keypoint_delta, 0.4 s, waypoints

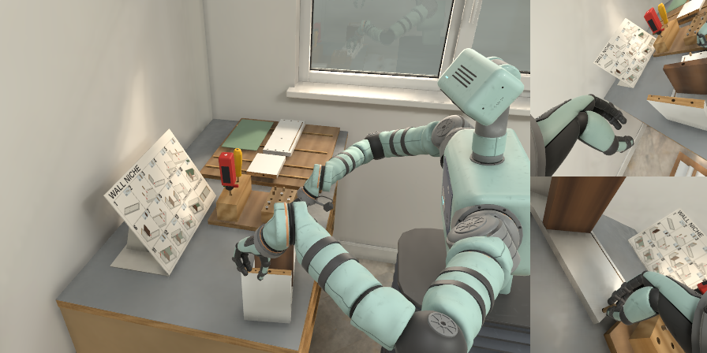R 65 863 1071, 2 100 -1, -99 1 -17, 2, tips 13 32 105, 20 46 106, 6 46 105. L -36 647 672, 0 100 0, 82 0 -57, 20, tips 12 -23 104, 20 -55 105, 6 -56 106. Base. Camera 912, -1 52 85, 100 2 0

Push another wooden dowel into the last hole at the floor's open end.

R499506500496500498505500500t500501499i500499500m499499500 L500500500504500498496500503t500500500i500500500m500500500 B500500500
